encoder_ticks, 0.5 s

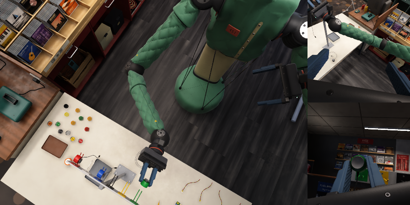R joints 49 26 -41 100 -52 -36 -116, 975 -123 1445, 85 10 51, -7 -95 30, 29. L joints 68 39 -19 141 -87 89 29, 499 103 1573, 38 -75 -53, -89 -46 1, 110. Torso joints 888. Camera 889 -132 2290, -23 -11 -97, -43 90 0
2601,2347,1580,3184,1458,1641,729,29,2818,2496,1833,3655,1053,3058,2379,110,888

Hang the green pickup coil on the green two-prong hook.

2610,2334,1588,3142,1434,1673,763,21,2818,2496,1833,3655,1053,3058,2379,110,888
